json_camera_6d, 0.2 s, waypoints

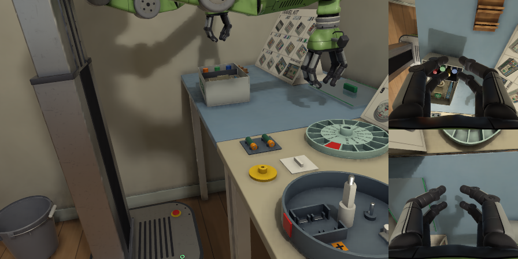R 376 -142 826, 11 90 41, -98 16 -9, 26, tips 19 -21 147, 18 21 147, -18 21 147, -18 -21 147. L 103 -390 1197, 11 90 41, 95 -21 22, 19, tips 19 17 147, 18 -17 147, -18 -17 147, -18 17 147. Base. Camera 1147, -11 -90 -41
{"right": {"position": [0.376, -0.142, 0.826], "rotation": [0.142, 0.398, -0.906, -0.984, 0.155, -0.086], "gripper": 0.026, "thumb": [0.019, -0.021, 0.147], "index": [0.018, 0.021, 0.147], "middle": [-0.018, 0.021, 0.147], "ring": [-0.018, -0.021, 0.147]}, "left": {"position": [0.103, -0.390, 1.197], "rotation": [-0.285, -0.371, 0.884, 0.952, -0.214, 0.217], "gripper": 0.019, "thumb": [0.019, 0.017, 0.147], "index": [0.018, -0.017, 0.147], "middle": [-0.018, -0.017, 0.147], "ring": [-0.018, 0.017, 0.147]}, "base": [0.000, 0.000, 0.000]}

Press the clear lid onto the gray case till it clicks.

{"right": {"position": [0.376, -0.141, 0.826], "rotation": [0.142, 0.398, -0.906, -0.984, 0.154, -0.086], "gripper": 0.026, "thumb": [0.019, -0.021, 0.147], "index": [0.018, 0.021, 0.147], "middle": [-0.018, 0.021, 0.147], "ring": [-0.018, -0.021, 0.147]}, "left": {"position": [0.103, -0.390, 1.198], "rotation": [-0.285, -0.371, 0.884, 0.952, -0.213, 0.217], "gripper": 0.019, "thumb": [0.019, 0.018, 0.147], "index": [0.018, -0.018, 0.147], "middle": [-0.018, -0.017, 0.147], "ring": [-0.018, 0.017, 0.147]}, "base": [0.046, 0.027, 0.000]}
